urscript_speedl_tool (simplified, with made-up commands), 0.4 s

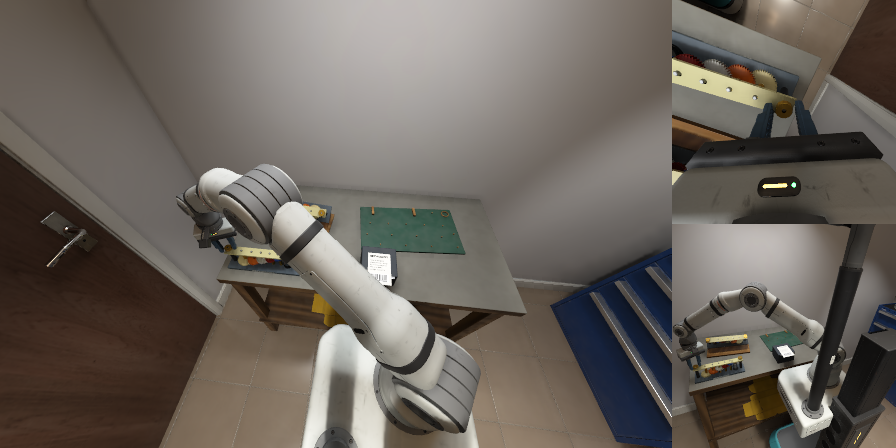R -374 649 428, 0 100 0, -95 0 -30, 31. Base. Head 8 51. Camera 746, 0 77 63, 100 0 0

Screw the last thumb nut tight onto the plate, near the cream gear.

speedl(in_tool([0.000, 0.001, 0.002, -0.01, 0.02, -0.96]), a=5)
rq_move(183)
set_base([0.000, 0.000, 0.000])
set_head([0.00, 0.00])
